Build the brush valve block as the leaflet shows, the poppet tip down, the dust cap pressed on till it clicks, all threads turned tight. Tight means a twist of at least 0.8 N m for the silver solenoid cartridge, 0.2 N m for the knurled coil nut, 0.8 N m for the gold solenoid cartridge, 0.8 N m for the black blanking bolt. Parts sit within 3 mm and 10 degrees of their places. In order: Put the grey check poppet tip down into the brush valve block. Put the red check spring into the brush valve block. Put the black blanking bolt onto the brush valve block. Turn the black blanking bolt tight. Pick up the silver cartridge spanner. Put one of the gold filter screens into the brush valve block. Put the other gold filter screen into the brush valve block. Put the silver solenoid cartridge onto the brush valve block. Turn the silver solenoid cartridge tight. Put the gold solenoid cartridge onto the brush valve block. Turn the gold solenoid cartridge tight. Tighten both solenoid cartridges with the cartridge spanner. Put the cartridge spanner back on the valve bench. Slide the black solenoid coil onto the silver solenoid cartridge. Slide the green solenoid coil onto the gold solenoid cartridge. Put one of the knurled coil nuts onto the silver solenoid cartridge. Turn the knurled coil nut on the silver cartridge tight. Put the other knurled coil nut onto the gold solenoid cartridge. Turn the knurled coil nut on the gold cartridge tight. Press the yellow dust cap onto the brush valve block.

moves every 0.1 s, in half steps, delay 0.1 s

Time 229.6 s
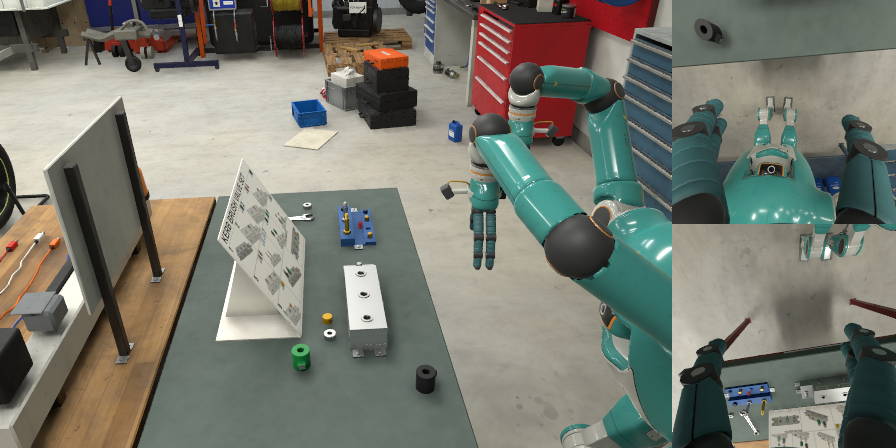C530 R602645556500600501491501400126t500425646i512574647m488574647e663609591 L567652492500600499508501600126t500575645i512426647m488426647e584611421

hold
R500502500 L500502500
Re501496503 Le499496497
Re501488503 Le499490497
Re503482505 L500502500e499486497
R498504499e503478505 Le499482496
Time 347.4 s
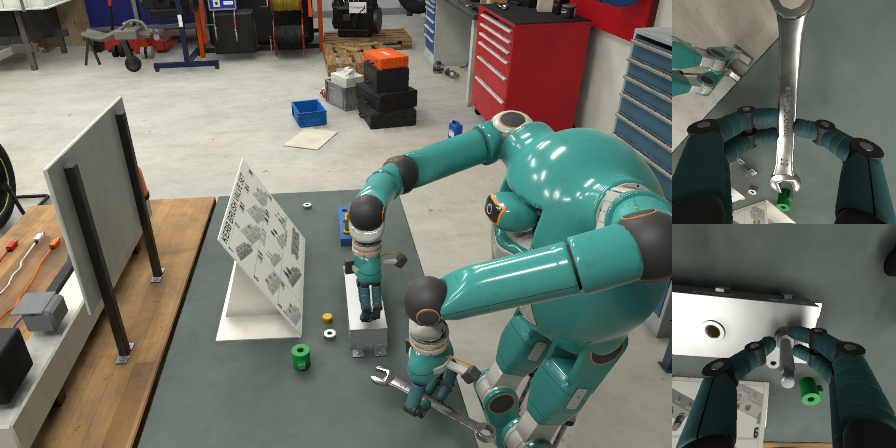C530 R509689486498600498527499404018t500482645i512517646m488517646e533643558 L534684417509599511435514426012t500517630i512488631m488488631e599601405

R500500500499392502500
R500500500500388500500t500499500i500501500
R499500497500388500500
R499500497499388502500
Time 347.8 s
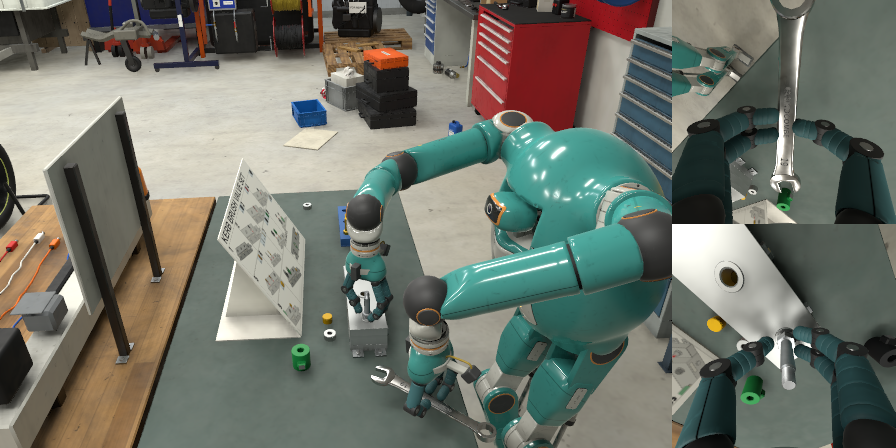C530 R509689487500600498588499453021t500480646i512518646m488519646e532640558 L534684417509599511435514426012t500517630i512488631m488488631e599601405

R501500498499388502500
R498500499499388502500m500501500
R501498498499390502500
R501500498499388502500
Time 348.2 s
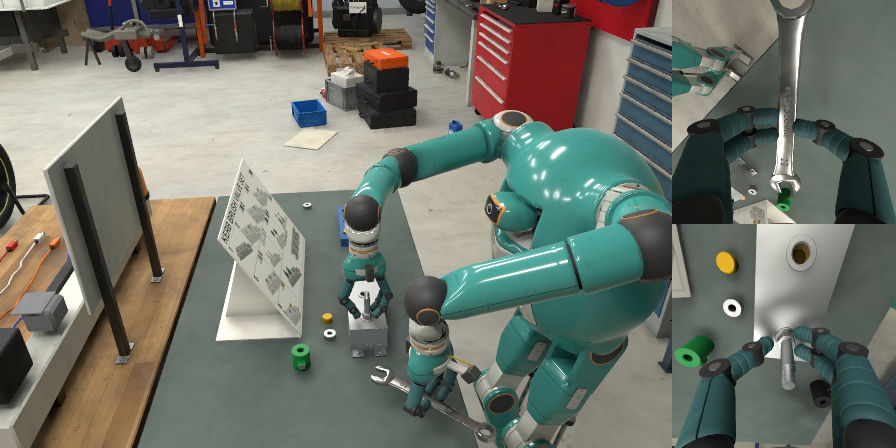C530 R509689486501600498594500535022t500480646i512519646m488519646e533638558 L534684417509599511435514426012t500517630i512488631m488488631e599601405

R501500498499388502500
R501500498500390500500e502500492
R503500499500388500500
R503502499499388502500
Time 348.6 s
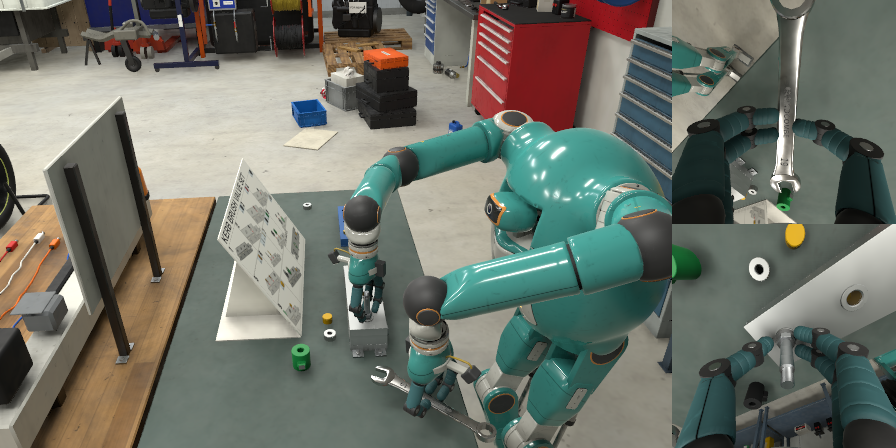C530 R509689486502600500527499596022t500480646i512519646m488519646e533637556 L534684417510599511435514426012t500517630i512488631m488488631e599601405

R503498499499388504500
R503500499499390502500
R502500501500388500500
R502500501500388500500
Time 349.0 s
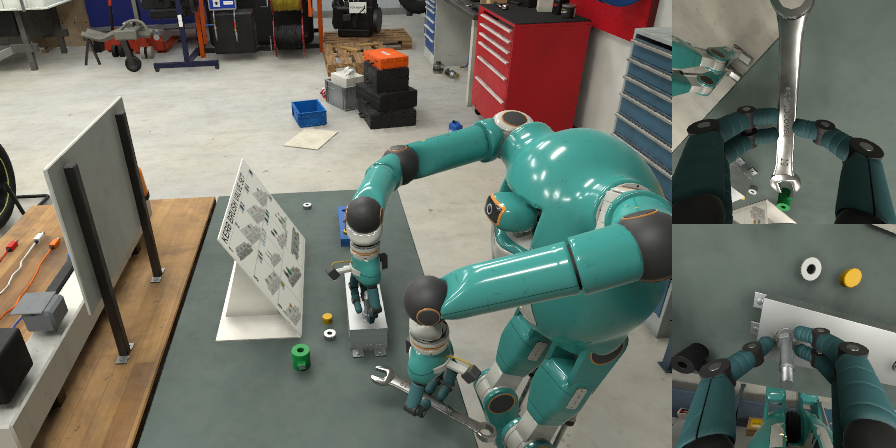C530 R510689485501600501456499590022t500480646i512519646m488519646e533635556 L534684417509599511435514426012t500517630i512488631m488488631e599601405

R501500503499390502500
R501500503499388502500
R501500503499388502500
R502498501499390502500
